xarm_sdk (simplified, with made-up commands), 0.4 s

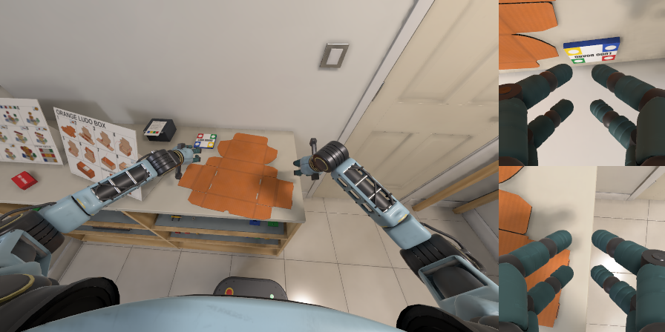R 547 -186 909, 46 4 -88, 8 -100 0, 16, tips 19 -16 131, 19 16 131, -19 16 131, -19 -16 131. L 613 287 908, 79 -6 -61, 14 99 7, 15, tips 19 16 131, 19 -16 131, -19 -16 131, -19 16 131. Base. Head 4 52. Camera 129 6 1446, 62 4 -79, 7 -100 0
right.set_servo_cartesian([546.9, -186.0, 908.7, -179.8, -27.8, 4.2])
right.set_gripper_position(121)
right.move_thumb(18.6, -16.0, 131.2)
right.move_index(18.6, 16.2, 131.3)
right.move_middle(-18.6, 16.2, 131.3)
right.move_ring(-18.6, -16.1, 131.3)
left.set_servo_cartesian([613.3, 287.5, 907.8, 173.3, 52.2, 166.9])
left.set_gripper_position(116)
left.move_thumb(18.6, 15.7, 130.9)
left.move_index(18.6, -15.7, 131.1)
left.move_middle(-18.6, -15.7, 131.1)
left.move_ring(-18.6, 15.8, 131.1)
base.move(0.0, 0.0, 0.0)
head.move(3.9, 51.7)

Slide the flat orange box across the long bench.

right.set_servo_cartesian([571.1, -135.9, 895.6, -179.9, -27.8, -5.9])
right.set_gripper_position(123)
right.move_thumb(18.6, -15.9, 131.3)
right.move_ring(-18.6, -16.1, 131.4)
left.set_servo_cartesian([636.6, 287.2, 894.4, 178.9, 33.6, 170.3])
left.move_thumb(18.6, 15.8, 131.0)
left.move_index(18.6, -15.9, 131.2)
left.move_middle(-18.6, -15.9, 131.2)
left.move_ring(-18.6, 15.9, 131.2)
base.move(0.1, 0.0, 0.0)
